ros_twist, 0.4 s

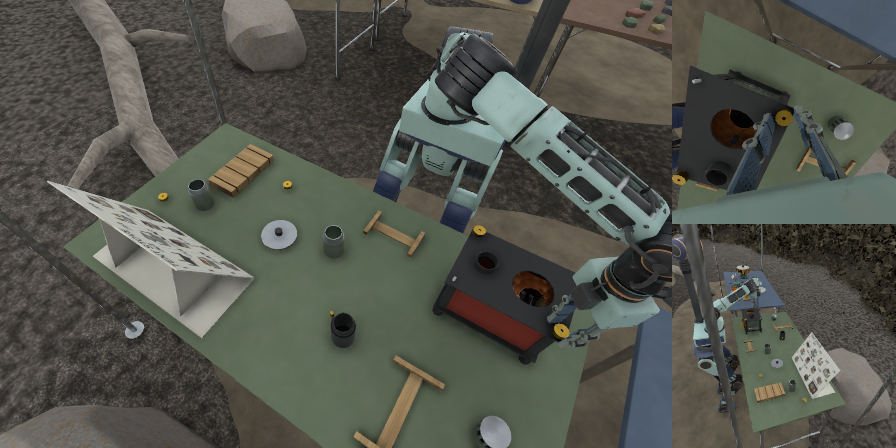R 449 427 189, -1 0 -100, 79 62 -1, 37. Base. Camera 905 207 866, -50 -33 -80, -54 84 0

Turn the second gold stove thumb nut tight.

twist: {linear: {x: -0.001, y: 0.000, z: 0.002}, angular: {x: 0.01, y: -0.01, z: 1.96}}
gripper: {position: 0.037}
cmd_vel: {linear: {x: 0.000, y: 0.000}, angular: {z: 0.000}}
